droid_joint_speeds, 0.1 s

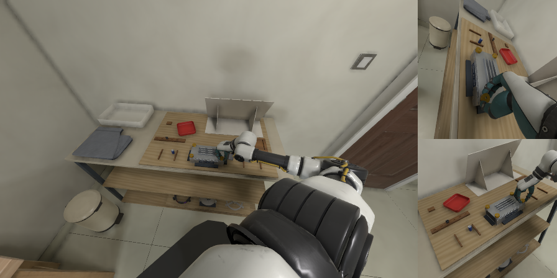R joints -25 62 114 46 -41 13, 374 -414 79, 0 0 -100, 98 21 0, 14, tips 16 33 123, 24 63 125, 5 62 124, -10 41 57, -22 41 52. Torso joints 414. Base. Head -39 45. Camera 56 -58 719, 54 -44 -72, -63 -78 0

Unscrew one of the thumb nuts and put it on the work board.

[0.46, 0.10, -0.37, 1.73, -0.40, -2.28, 1.00, -0.009, -0.018, 0.017, 0.000, 0.000, 0.000, -0.001, 0.014, 0.002, 0.000, 0.000, 0.000, -0.004, 0.011, -0.009, 0.000, 0.000, 0.000, 0.00, 0.00, 0.00]
